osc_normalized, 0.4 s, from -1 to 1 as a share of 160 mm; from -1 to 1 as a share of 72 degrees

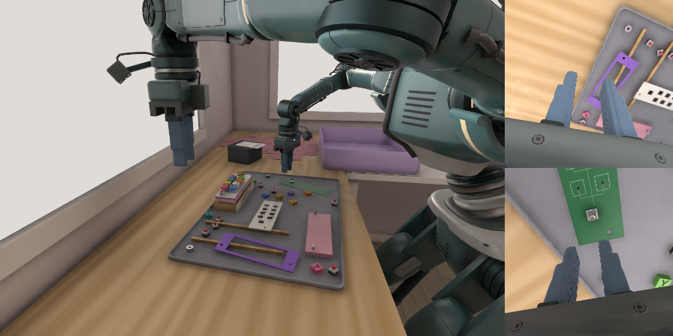R 365 -333 54, 0 0 -100, 48 88 -1, 22. L 541 197 255, 0 1 -100, 0 -100 -1, 26. Base. Camera 376 629 390, 11 -94 -33, -99 -12 0

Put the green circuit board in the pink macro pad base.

[-0.098, 0.116, -0.033, 0.027, 0.022, -0.008, 0.59, 0.000, 0.000, 0.000, 0.000, 0.000, 0.000, 0.52, 0.000, 0.000, 0.000]
